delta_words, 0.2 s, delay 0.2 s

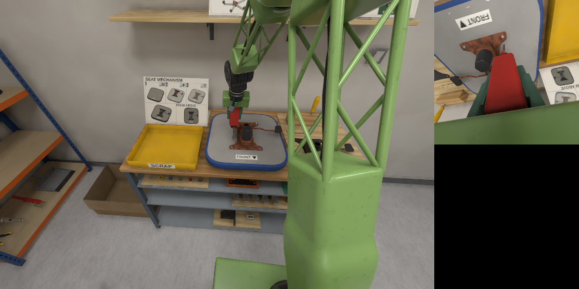R 81 493 703, 1 98 20, -100 0 5, 41. Base. Camera 1534, 0 69 72, 100 0 0

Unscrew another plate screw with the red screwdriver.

R left 1 down 8 near 15 tipaway 0 close 10 B500500500
